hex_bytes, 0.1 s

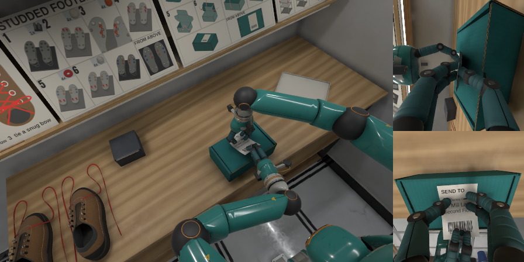R 100 726 422, 0 100 -1, 85 1 53, 27, tips 0 -23 146, 12 22 146, -12 21 146. L 139 714 362, -26 33 91, 19 94 -29, 0, tips 0 7 144, 12 -5 146, -12 -5 146. Base. Camera 1636, -8 84 54, 100 10 0

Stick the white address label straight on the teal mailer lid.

7F87FE820800800800C7A800800800800800800800800800800800800800800800FFF800800800800800800800800800800800800
